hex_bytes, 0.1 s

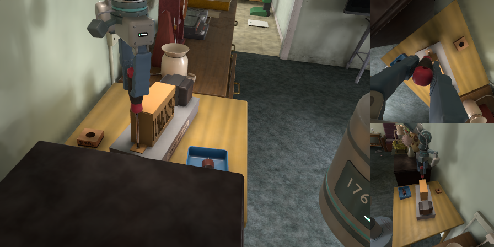R -91 305 584, 1 100 0, -51 1 86, 31. Base. Camera 519, 4 56 83, 100 -7 0

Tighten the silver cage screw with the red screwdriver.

8138037E38037FD720C35800800800
